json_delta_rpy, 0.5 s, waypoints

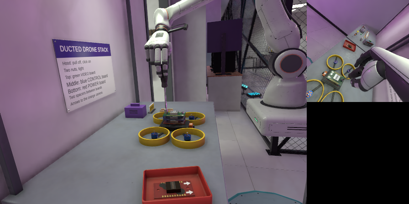R 570 69 1141, 2 1 -100, -2 100 1, 47, tips 21 32 177, 33 100 178, 9 101 178, -14 57 91, -31 56 80. Base. Camera 383 887 1215, 28 -93 -25, -96 -27 -8

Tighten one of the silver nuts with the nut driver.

{"arm": {"position": {"x": 0.5, "y": 0.8, "z": -2.0}, "rotation": {"roll": -0.2, "pitch": 0.3, "yaw": 25.5}, "grip": 0.29, "thumb": {"thumb_x": 0.0, "thumb_y": 4.9, "thumb_z": 0.0}, "index": {"index_x": 0.0, "index_y": -4.0, "index_z": 0.0}, "middle": {"middle_x": 0.0, "middle_y": -6.0, "middle_z": 0.0}, "ring": {"ring_x": -0.1, "ring_y": -0.1, "ring_z": 2.3}, "little": {"little_x": 0.3, "little_y": -0.3, "little_z": 4.9}}, "base": {"forward": 0.1, "left": -0.2, "turn_left": 0.0}}
